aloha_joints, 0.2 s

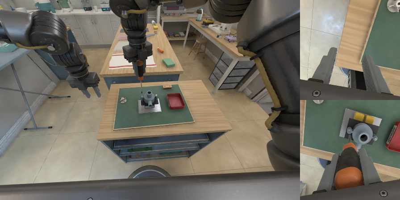R joints 129 -11 -117 69 -71 47 137, 541 28 291, 1 0 -100, 53 -85 1, 29. L joints 125 35 -121 113 -70 22 -13, 490 272 193, 0 0 -100, 6 -100 0, 43. Torso joints 737. Base. Head -2 50. Camera 128 -3 568, 65 -3 -76, -4 -100 0
[2.180, 0.613, -2.115, 1.970, -1.229, 0.387, -0.227, 0.39, 2.246, -0.191, -2.050, 1.207, -1.244, 0.823, 2.386, 0.26, 0.737, 0.000, 0.000, 0.000, -0.041, 0.868]

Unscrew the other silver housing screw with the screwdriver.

[2.181, 0.613, -2.115, 1.970, -1.229, 0.388, -0.227, 0.39, 2.219, -0.187, -2.010, 1.193, -1.302, 0.787, 2.854, 0.00, 0.736, 0.000, 0.000, 0.000, -0.041, 0.868]
